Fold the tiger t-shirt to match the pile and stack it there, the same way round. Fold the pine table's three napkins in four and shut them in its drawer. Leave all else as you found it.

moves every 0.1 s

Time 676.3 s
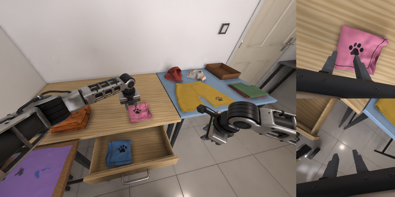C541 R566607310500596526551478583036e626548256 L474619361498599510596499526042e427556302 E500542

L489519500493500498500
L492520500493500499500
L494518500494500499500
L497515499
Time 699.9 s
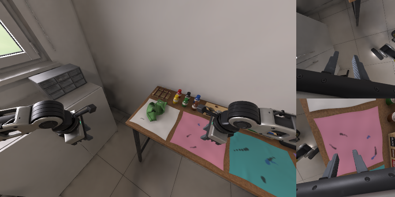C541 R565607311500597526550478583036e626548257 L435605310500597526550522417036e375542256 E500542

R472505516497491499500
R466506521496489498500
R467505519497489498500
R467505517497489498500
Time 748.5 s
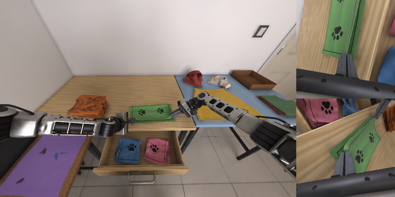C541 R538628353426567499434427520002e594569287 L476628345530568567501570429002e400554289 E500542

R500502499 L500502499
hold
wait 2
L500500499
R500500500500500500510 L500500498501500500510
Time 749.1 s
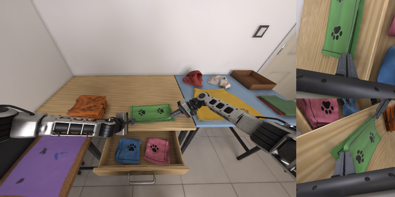C541 R538628353426567499434427520002e594570286 L476628345530568567501570429002e400554289 E500542

R501499500500500500506 L500500498501500500507
R501499500500500500508 L500499498
R501499500e503496501 L500498499500500500506
R501497500500500500507 L500497499500500500513
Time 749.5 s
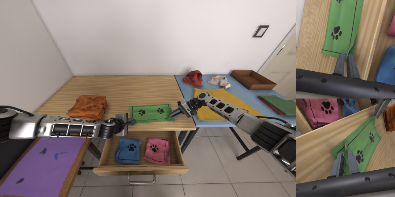C541 R539628353426567499434427520013e595569287 L476628344530567568502571429013e400555288 E500542

R502496500 L500497499
R502497500 L500497498
R505495500 L500495494
R509494500 L500494491
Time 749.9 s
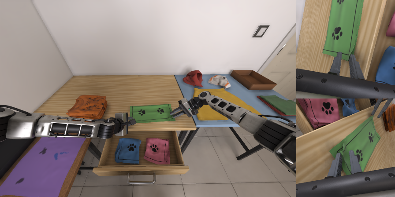C541 R540626353426567499434427520020e596568286 L476626343530567568501571429020e399554288 E500542

R512493500 L500493489
R513491501 L501492488
R511486501 L501487490
R509481500 L500482492
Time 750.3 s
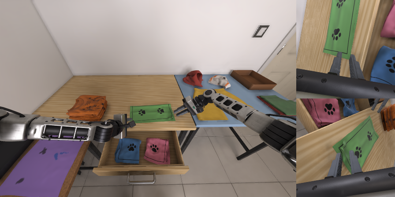C541 R545622353426567499434427520020e599566285 L476622338530567568501571429020e397553286 E500542

R507476500 L500477494
R507474500 L500474495e496483501
R505477500 L500476495e496484501
R503482500500501500500 L500482494499500500500
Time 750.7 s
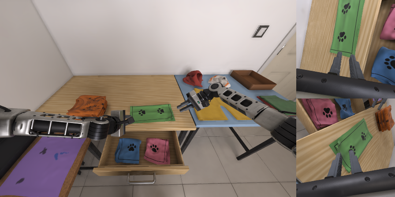C541 R548611353426567499434427520020e604562284 L476611336530567568501571429020e394546286 E500542

R501490500496505499500 L498488494497497500500
R501495502493511497503 L496493493495495500503
R500499502492513496500 L493496491494494500500
R501499502492513495500e506492498 L490497490493493500500
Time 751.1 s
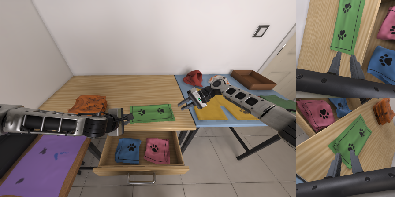C541 R548608354429570503435432535023e606560283 L474607332526571565506566425023e393544285 E500542

R500499502492514495500 L488497489493493500500
R500499502492514496500 L486496489494493500500
R501499502492513496500 L483497488494493500500
R501499502492513495503 L482497487493493500503
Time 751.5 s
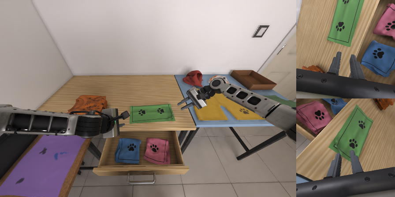C541 R549608355435575508440442555023e608557282 L468606327519577560514558420023e390541282 E500542

R500500502492514495500 L481497487493493500500
R500500502492514496500 L480498487494493500500
R500500502492513496500 L479499486494494500500
R500499502492513495500 L479498486493494500503
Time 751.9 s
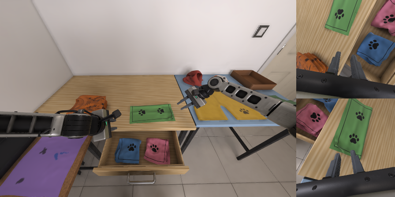C541 R549608355442581511450454573026e608555283 L459605321514583554523550417026e384539276 E500542

R499499502492513495500e498491506 L479498487493493500500
R500500503492514496503 L478499487494493500500
R500500503492514496500 L478499487494493500500
R499500502491513496500 L479499488493493500500
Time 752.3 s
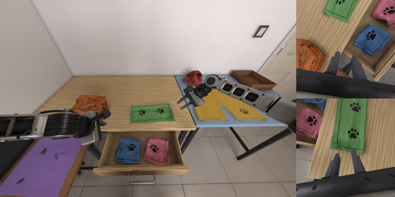C541 R549608356450586512464467587029e607552285 L450604315509588547532542415029e379536267 E500542

R499500502492513495500 L481499489493493500500
R500501502492514495503 L482499489494494500504
R500500502492514496500 L484499490494494500500
R500500501492513496500 L485500491493493500500
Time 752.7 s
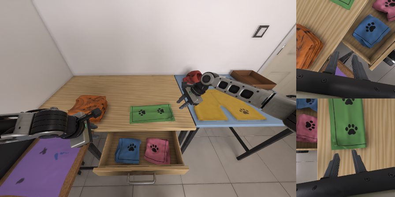C541 R548608357459590511482480596032e605550288 L442604311505592539540534415033e376535260 E500542

R500500502492513495500 L487500493493493500500
R499500502491514495500 L490500494494493500500
R499501501492514496500 L493500495494493500500
R500501501492513496503 L496501496494494500503
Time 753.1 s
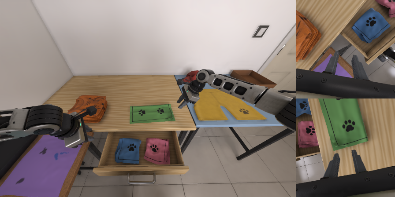C541 R548608358467594507501493600032e602549292 L437604308501595530549525417033e375534258 E500542

R500501502494514496500 L498500498496496501500
R498500503496515497500e497495503 L499500500
R498500502497515498500
R499500502497515498500
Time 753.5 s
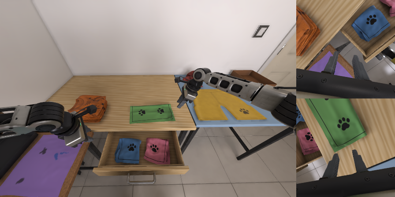C541 R548608359472596506523500597035e599547294 L437604307500596526552523418036e375534259 E500542

R498501502497515497500
R498502502497515497500
R498502503498516498500
R498501503498516498500
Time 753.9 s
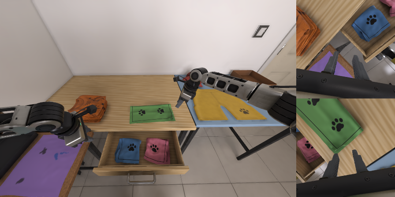C541 R547609360478597508546503589035e598547295 L437604307500596526552523418036e376534259 E500542

R498501502497515498500
R498502502497515497500
R497503502497515497500
R497502502497515498503e493496505
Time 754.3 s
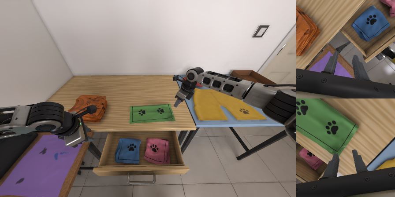C541 R546610361484598508565504576035e595547297 L437604307500596527552523418036e375534259 E500542

R497502502497515498500
R497502502497516498500
R497503502497516497500
R497503502497515497500
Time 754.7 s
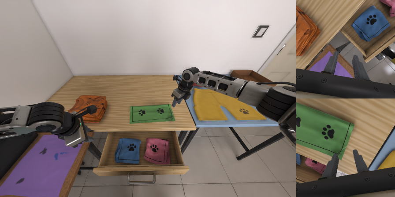C541 R545611362489599507581505558038e591546299 L437604307500596527552523418036e375534259 E500542

R497503502497515498500
R496503502497515498500
R497504501497515497500
R496504501498515497500
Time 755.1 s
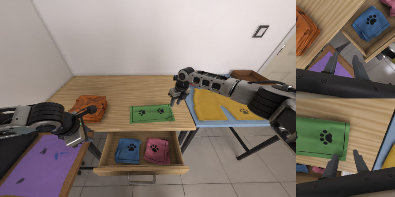C541 R543612362494600504593504538038e587547301 L437604307500596526552523418036e375534259 E500542

R496503502498516498500
R496503502497515498503
R496504502497515497500
R496504501497514498500
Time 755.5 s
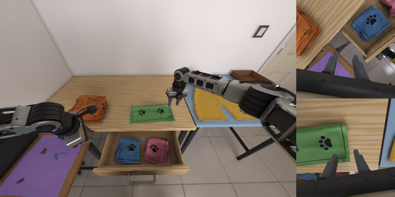C541 R541614363499600501599501515041e581548303 L437604307500596526552523418036e375534259 E500542

R498502500498509499500
hold
hold
R499509501
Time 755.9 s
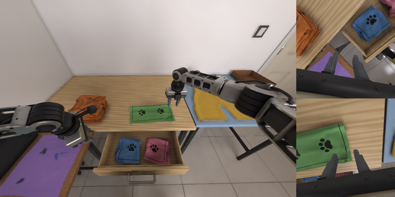C541 R541614363500600500600500507041e580548304 L437604307500596527552523418036e375534259 E500542

R500517502500500501500
R500520501
R501517501500500501500e497505499
R500516500
